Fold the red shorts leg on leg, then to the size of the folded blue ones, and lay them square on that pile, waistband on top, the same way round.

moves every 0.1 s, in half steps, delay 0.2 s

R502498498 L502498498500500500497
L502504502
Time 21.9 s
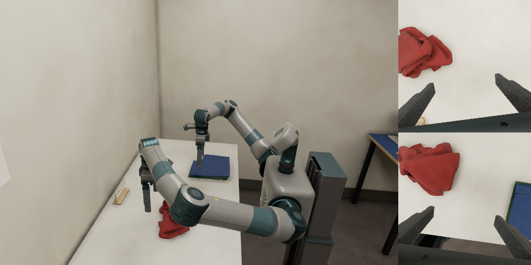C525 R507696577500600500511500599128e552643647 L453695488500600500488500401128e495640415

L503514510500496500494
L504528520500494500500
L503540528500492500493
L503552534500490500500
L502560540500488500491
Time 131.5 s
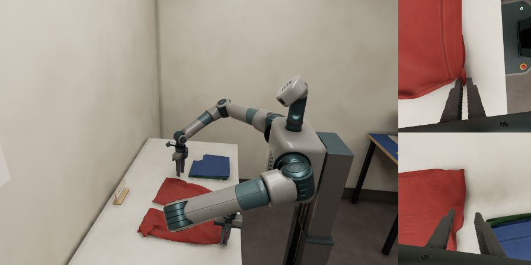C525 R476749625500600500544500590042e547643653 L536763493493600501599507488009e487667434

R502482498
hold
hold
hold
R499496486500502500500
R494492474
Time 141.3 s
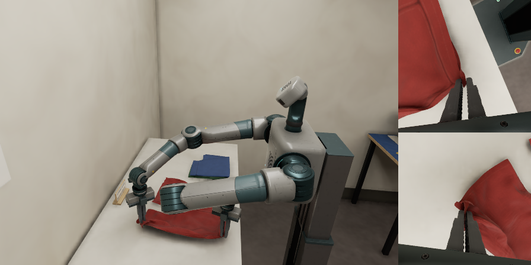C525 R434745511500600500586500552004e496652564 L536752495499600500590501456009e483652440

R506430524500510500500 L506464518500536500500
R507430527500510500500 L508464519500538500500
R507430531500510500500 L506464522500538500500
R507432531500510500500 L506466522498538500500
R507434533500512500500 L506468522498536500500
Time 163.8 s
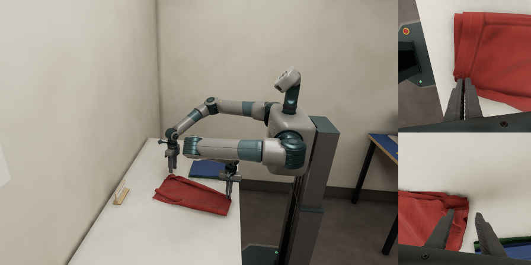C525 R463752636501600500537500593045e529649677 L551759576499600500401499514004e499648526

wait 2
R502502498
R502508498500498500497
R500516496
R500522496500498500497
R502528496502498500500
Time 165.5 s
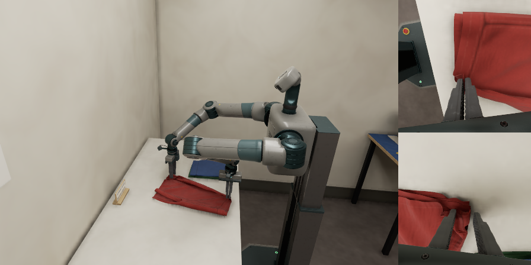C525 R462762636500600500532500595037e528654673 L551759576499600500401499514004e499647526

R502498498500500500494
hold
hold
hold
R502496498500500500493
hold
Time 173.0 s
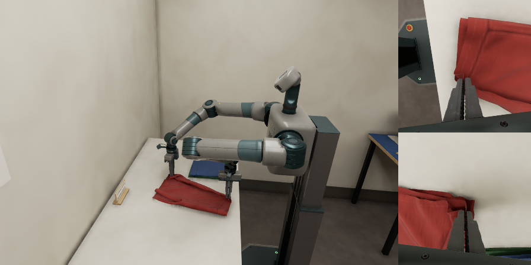C525 R461757632501600499531500595003e526651672 L550756573501600500400501504004e497646521

R495454464 L496480478500476498500
R492454463 L498478480500476496500
R492452463 L498478480500474496500
R492454461 L498478480498474496500
R492456461 L496480480498474498500
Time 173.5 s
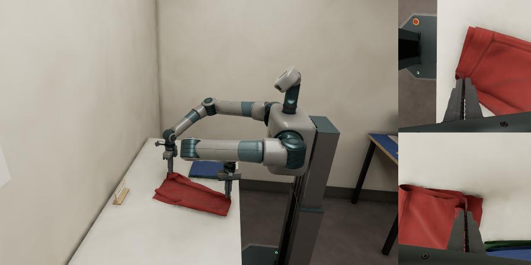C525 R460748625500600499532501595003e524646670 L549752570503600500401502488004e496645515

R490456461 L496480482498476498500
R492458463 L498482482498476498500
R492460463 L498482482500478498500
R493464467 L498484484500478498500
R493466469 L499484486500482498500
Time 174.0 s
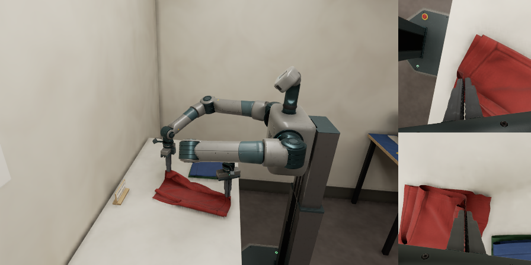C525 R458740618501600499531500595003e521642666 L548748566504600499405504470004e495644510

R493470473 L501486488498484498500
R496476476 L501488490498486498500
R498482480 L501492492500488498500
R499488486
R501492492
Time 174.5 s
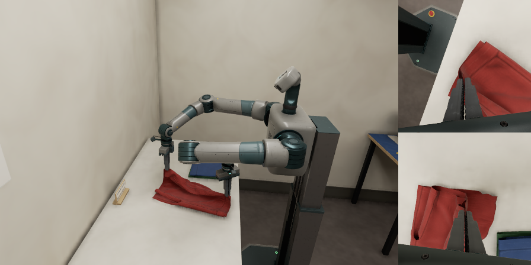C525 R456734612501600499532500595003e519640663 L547746564506600499409505459004e494643506

hold
L502498498
hold
hold
R499492494 L502496496500496500500
R499488488 L501494494498494500500
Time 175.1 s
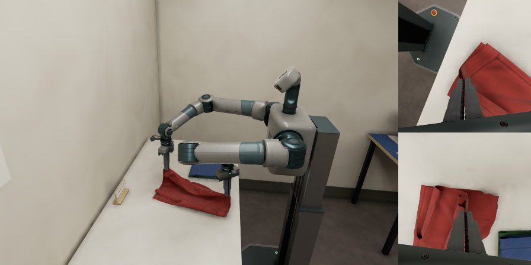C525 R456733611501600499532500595003e519640662 L547745564506600499410506457004e494643505

R496480482 L501492490498492498500
R496476478 L499490488498490498500
R496472474 L499488486500486498500
R495470472 L498486484500484498500
R493466469e485480471 L500484482498484496500
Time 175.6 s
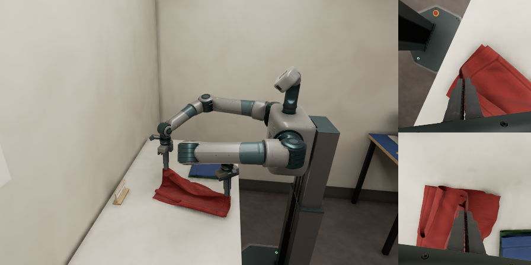C525 R455730608501600499531501595003e518638660 L547744562507600499413506452004e494642503

R493464467 L500482480498482496500
R492460463 L498480478498480496500
R492458461 L498480478498480496500
R492456459 L496478476498478496500e501484468
R490456457 L496478476498478496500e501484466
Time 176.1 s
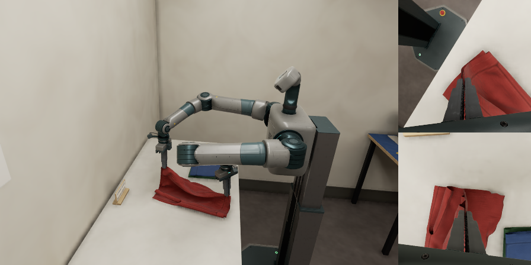C525 R453724602501600499532500595003e516634656 L546741559510600499419507442004e494641498

R490454457 L496476476498476496500e501480464
R490454457 L498478474496476496500
R490452455 L498476474496476496500
R490452457 L498476474496478496500
R490452457 L496474474496476496500
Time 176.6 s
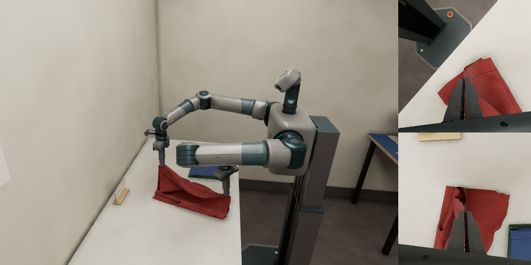C525 R451715594501600499531500595003e513630650 L545737554512599498429508430004e493637491

R490454457 L496474474496478496500
R492456457 L496476474495478494500
R492458459 L498478476495478494500
R492458461 L498478476495478494500
R493458465 L498478478496480496500
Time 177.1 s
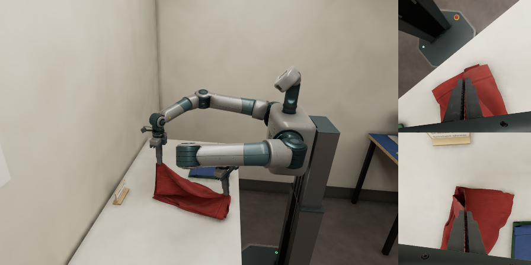C525 R448706584501600499531500595003e511625641 L543732549516599498443507418004e494634482

R493462467 L498478478498482496500
R493466469 L496480480498484498500
R495470472 L498482482498484498500
R496472474 L498484484496486498500
R496476478 L499486488496488496500
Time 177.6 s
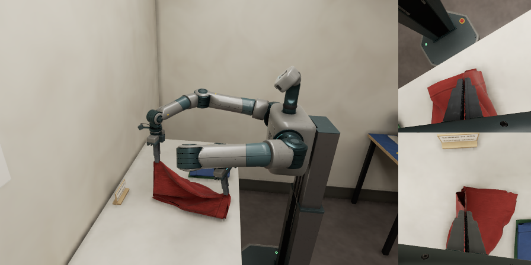C525 R446699577501600499532500595003e510622634 L542728544519598498454507412003e495631475

R498480482500500502500 L499488490498492498500
R499486490 L499492494498494498500
R502490496
hold
L504498500500500500500
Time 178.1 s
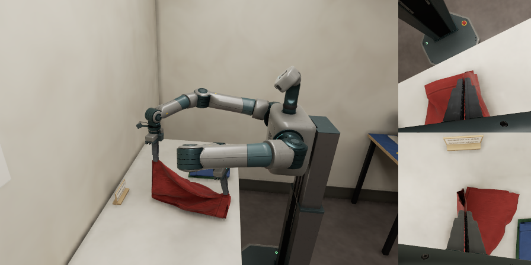C525 R445695574500600500531500595003e509621631 L542726542520598498459506409003e496630473

hold
hold
hold
hold
R502498504 L502498502
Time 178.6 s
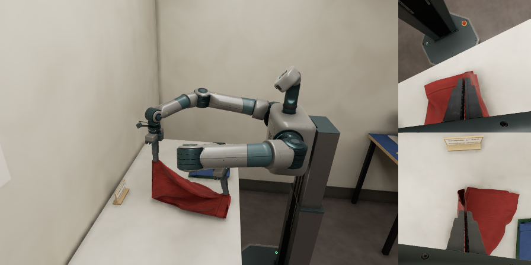C525 R445695574500600500531500595003e509620630 L542726542520598497459506409003e496630472

hold
hold
hold
hold
hold
R504502502 L504502502500502500500
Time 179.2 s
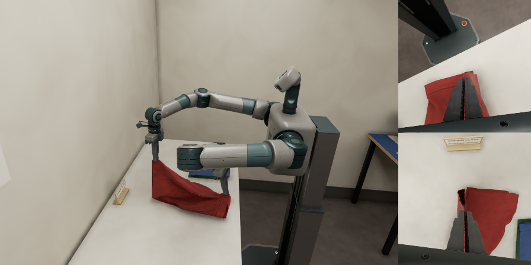C525 R445695574500600500531500595003e509620631 L542726542520598497459506409003e496630472

R504510504 L504506502500504502500
R505518508 L504508504502508502500
R505522510 L505510506502510502500
R505526512 L505512508502512502500
R507528511 L507514507502512502500
R507532513 L507516507502514504500
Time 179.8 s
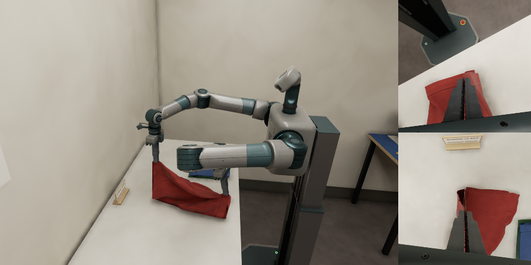C525 R445699575500600500531500595003e509622632 L542728543519598498454507411003e495631474

R508536517 L507518509504516504500
R508538519 L507518511504518504500e498514518
R508538521 L507520513504520504500e496512520
R508540523 L507520515504520504500e496512524
R509540529 L508520517502520504500e495512529
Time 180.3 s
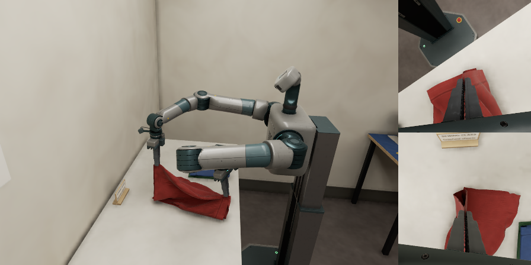C525 R446706578500600500531500595003e509626634 L543731545517599498446508416003e495633477

R511542531 L508522519502522504500
R513542535 L508522519502522504500
R514542539 L508522521504524504500
R516544541 L510522523504524504500
R516544543 L510522525504526504500
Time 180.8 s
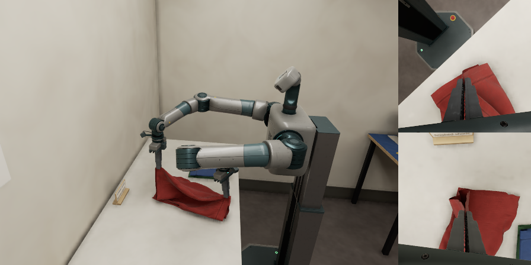C525 R448715585500600500532500595003e511631641 L544736549514599498432508427003e494637484

R516542545 L510522525504526504500
R516542545 L510524525504526504500
R516544545 L510524525505526506500
R514544545 L508524525505526506500
R516544545e511520527 L508524525504528504500
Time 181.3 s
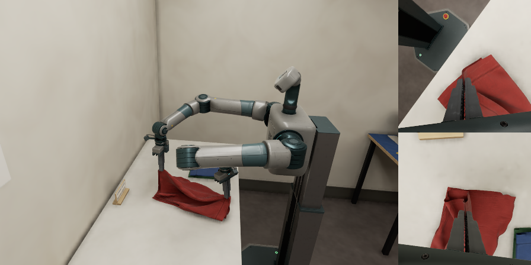C525 R450724593500600499532500595003e512635647 L546741553512599498421508439003e493640490

R516546545 L510524525502528504500
R516546545 L510522525502528504500
R516544543 L510522525502526504500
R516542545 L509522527502526504500
R516542545 L510522525502526504500
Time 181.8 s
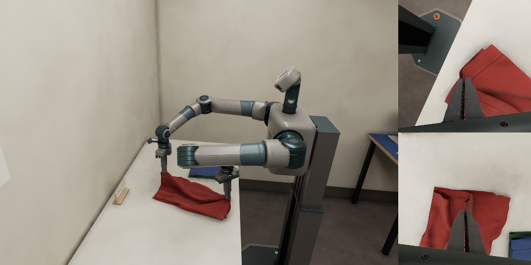C525 R453734603500600499531500595003e516640655 L547746559508600498410506457003e494644500

R516542543 L510522525502526504500
R514540543 L510520525502526504500e503506536
R514536541 L510520523502524502500e505506536
R514536539 L508520521502524502500e507506535
R516534539 L506520522502522504500
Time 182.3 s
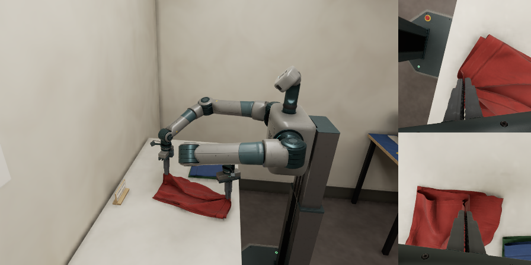C525 R456743612500600499531500595003e519644661 L549751565505600498404505474003e495646509

R514532537 L506518520502522504500
R514530537 L506516520502522504500
R513528535 L506514518502520502500
R513526533 L506514518502518502500
R511524531 L507512515502518502500
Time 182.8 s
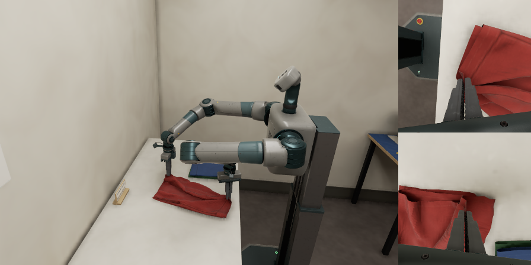C525 R458749619500600499532501595003e521647665 L550755569503600499401503488003e496648514

R511522527 L507512513502516502500
R510518525 L505510512500514502500
R510516521 L505510510500512502500
R508512519 L505508508500512502500
R507510515 L505506506502510502500
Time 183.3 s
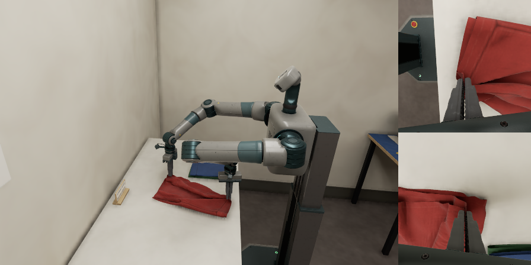C525 R460755626500600499531500595003e524650669 L551757572502600499400502500003e498649520

R505506510 L502504504
hold
hold
hold
hold
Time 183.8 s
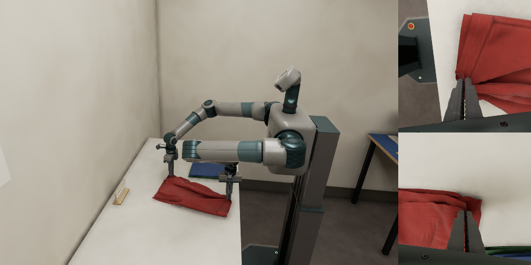C525 R461757628500600500532500595003e525651671 L551759573501600500400501504003e498650521

hold
R502496496
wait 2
R500496500 L502498500500502500500
R499498506498500500500 L504498504500504500500
R499498512494500503500 L505498508500506502500
R500498516492500503500 L507498509500506502500
R500498520490500503500 L507500511500508502500
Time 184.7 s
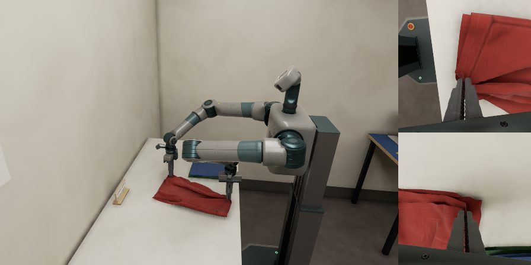C525 R460756629500600499531501595003e525651671 L551759574501600500400501505003e498649522

R500498520488500503500 L507500511500508502500
R500500520488500503500 L505500512500510502500
R498500520488500505500 L505500510500510502500
R500500520486500505500 L505502510500512500500
R502502518486500505500 L507504509500510500500
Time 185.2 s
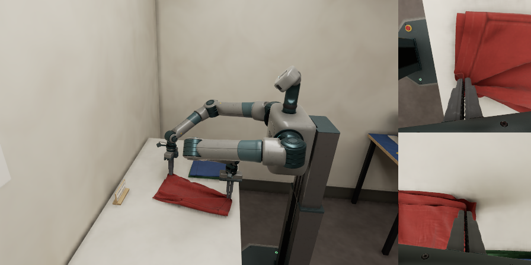C525 R460757633498600492531509595003e529653675 L552759576500600500401500511003e499649525

R502506516486500505500 L507506509500510500500e503508506
R501510512488500505500 L505508510500510500500e502520498
R501514510488500505500 L505508508e503530494
R501516508490500505500 L502510504502508500500e501530486
R503516506490500503500 L504508502502506500500e501522490
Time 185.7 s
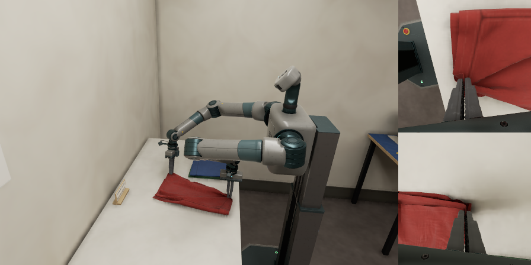C525 R460759637494598482531519593003e534656681 L553760579500600499402500518003e500651528

R502512504 L502508502502506500500e501516494
R502506502496500502500
L502502500
hold
hold
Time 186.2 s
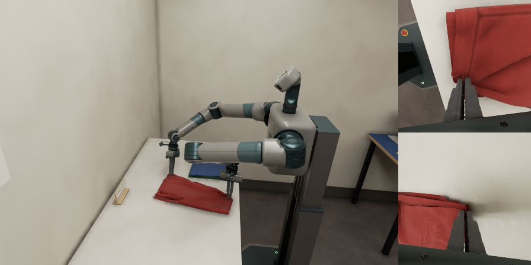C525 R460761638493597477530524592004e536659683 L553761579500600500402500521003e500654526

R502498498500500500516 L502502498500500500518
hold
hold
hold
R502496498500500500516 L502498498500500500518
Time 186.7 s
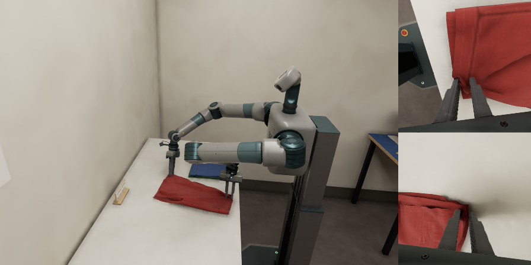C525 R460762638493597477530524592020e536659683 L553762579500600500402500521021e500655527

R502494498 L502496498
R502490498500500500504 L502492498
R502482498502502500500 L502484498500498502503
R502476500504502498505 L500476498500496502506
R502466502508504497500 L500466496500492500500
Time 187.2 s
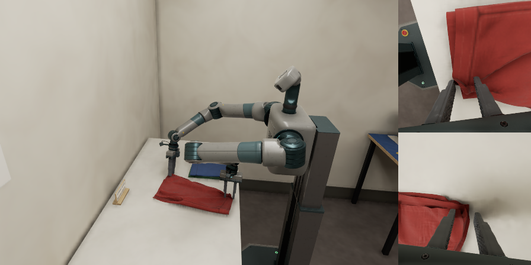C525 R460761638493597477530524592040e536659683 L553761579500600500402500521042e500654527

R502458502510506497504 L498460496500490500503
R500452502510510497500 L497454494500486500500
R502452502510514495503 L495454494500480500500
R502452502508524495500e490464497 L491452495500474500500
R502452500506530495500 L489452495500466500504
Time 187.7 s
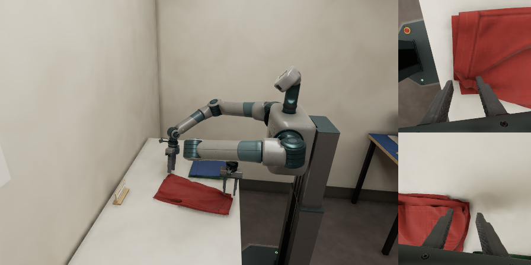C525 R460753639494598483536518592052e535653683 L552753579499600500401499513048e499649525

R500450496506538495500 L486450497500462500500
R502450496506540495505 L484450496500458500500
R501450492506542495500 L482452496500458500500
R501452492506542495503 L480456496500458500504
R501458490506540495500 L476460496500458500500
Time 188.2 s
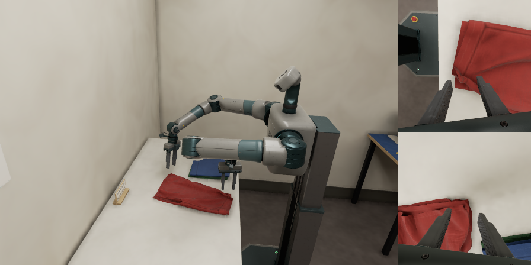C525 R459745639493599488555514582057e534647684 L549745579500600500400500490052e497645521

R501462490504538498500 L474462496500460500500
R501468488504536498500 L472468497500462500500
R501472488504536498503 L472472497500464500503
R501476488504532496500 L474478498500466502500
R501482488504528496500 L476482498500470502500
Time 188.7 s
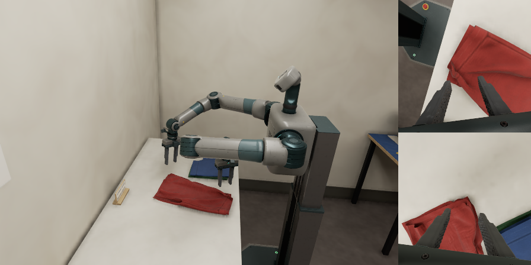C525 R459737637493600493578510562063e533640683 L543737578500600500408500460059e496640515

R501486488504524498500 L480488498500476502500
R501490490502520498500 L484492498500482500500
L492494499500488500500
L496496498
hold
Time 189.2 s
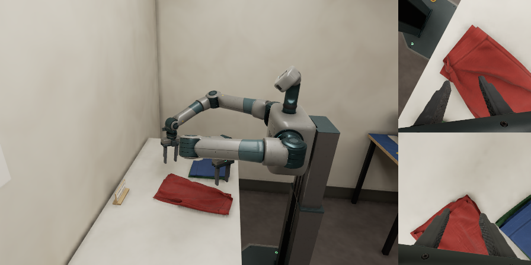C525 R459734635494600496587507548063e531639681 L539734578500600499416499446059e495639512

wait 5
L502498500
hold
hold
L504502496502498500497
L505508491502496500493
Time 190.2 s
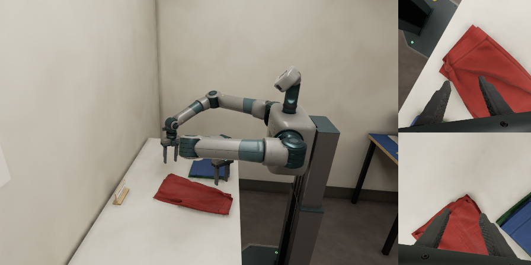C525 R459734635494600496587507548063e531639681 L539734578499600499417499445059e495639512

L507512487500494500500
L507514487500494500494
L509518485500492500500
L509520485500492500493
L510522483500490500500
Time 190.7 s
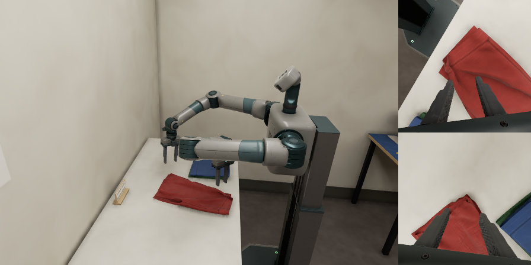C525 R459734635494600496587507548063e531639681 L539736577500600500418499442046e495641511

L509524485500490500493
L511526485500488500500
L511530485500488500491
L511530487500488502500
L511532487500486502491
